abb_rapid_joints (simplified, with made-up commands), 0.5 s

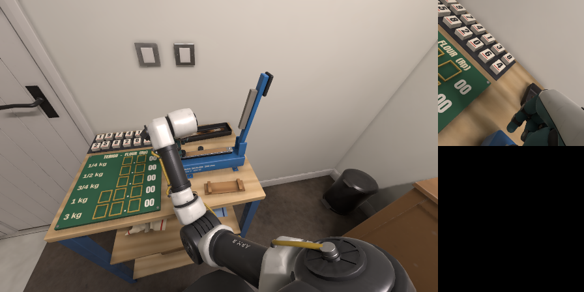R joints 42 -10 101 -16 -101 5, 578 -201 101, 0 0 -100, 98 -18 0, 22, tips 12 20 125, 15 69 125, 7 44 74, -10 40 66, -22 39 59. Torso joints 270. Base. Head -35 37. Camera 111 -53 555, 59 -45 -67, -56 -82 5
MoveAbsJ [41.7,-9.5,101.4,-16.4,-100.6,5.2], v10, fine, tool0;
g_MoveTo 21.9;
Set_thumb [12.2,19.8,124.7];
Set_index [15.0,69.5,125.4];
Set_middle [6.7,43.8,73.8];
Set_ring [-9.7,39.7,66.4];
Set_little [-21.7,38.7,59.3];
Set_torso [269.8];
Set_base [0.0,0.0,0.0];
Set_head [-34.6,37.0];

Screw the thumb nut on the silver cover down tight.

MoveAbsJ [39.9,-7.1,105.5,-14.1,-102.8,5.1], v50, fine, tool0;
g_MoveTo 17.9;
Set_thumb [15.0,23.7,124.3];
Set_index [14.9,69.0,125.4];
Set_middle [6.6,43.4,73.9];
Set_ring [-9.7,39.7,65.9];
Set_little [-21.6,38.7,59.3];
Set_base [0.3,0.5,0.1];
